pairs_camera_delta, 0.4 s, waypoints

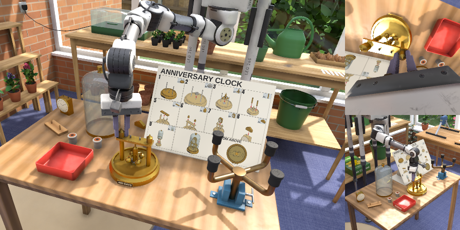R -156 52 759, -9 86 50, -96 5 -27, 18. Base. Camera 567, 9 -86 -50

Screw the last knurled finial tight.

position x=+0 y=+0 z=+0 rotation rx=-0.5 ry=+2.5 rz=+2.1 grip=+9
